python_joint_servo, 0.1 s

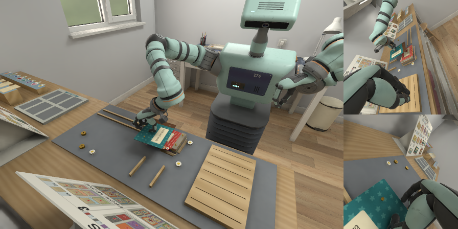R joints 118 60 -105 91 -136 116 -90, 597 -282 914, 0 0 -100, 22 -98 0, 17, tips 14 19 91, 14 59 92, 5 38 53. L joints -4 134 47 127 149 -50 13, 384 127 1053, 0 0 -100, -54 84 0, 0, tips 12 -34 104, 18 -42 105, 4 -41 105. Torso joints 149. Base. Camera 979 37 1345, -72 -38 -58, -48 88 2
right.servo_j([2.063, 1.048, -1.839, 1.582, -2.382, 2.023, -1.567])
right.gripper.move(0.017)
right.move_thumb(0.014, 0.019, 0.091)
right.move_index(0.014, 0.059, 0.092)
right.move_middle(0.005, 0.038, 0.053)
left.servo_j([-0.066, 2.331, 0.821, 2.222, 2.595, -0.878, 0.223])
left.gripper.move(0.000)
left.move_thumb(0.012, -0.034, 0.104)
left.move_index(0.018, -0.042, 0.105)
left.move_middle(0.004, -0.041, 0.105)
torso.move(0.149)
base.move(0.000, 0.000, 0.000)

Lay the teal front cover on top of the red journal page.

right.servo_j([2.076, 1.020, -1.852, 1.561, -2.358, 2.113, -1.497])
right.gripper.move(0.002)
right.move_thumb(0.014, 0.030, 0.087)
right.move_index(0.015, 0.049, 0.088)
left.move_thumb(0.013, -0.038, 0.103)
left.move_index(0.018, -0.039, 0.104)
left.move_middle(0.004, -0.040, 0.104)
